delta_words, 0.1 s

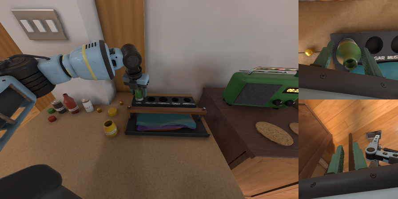R 435 310 -155, 0 100 1, -37 1 -93, 20. L -54 303 440, 7 97 24, 96 0 -29, 56. Base. Head 22 38. Camera 372, 0 62 79, 100 0 0

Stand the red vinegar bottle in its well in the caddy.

R right 0 tipaway 0 L left 6 up 20 near 18 B500500500
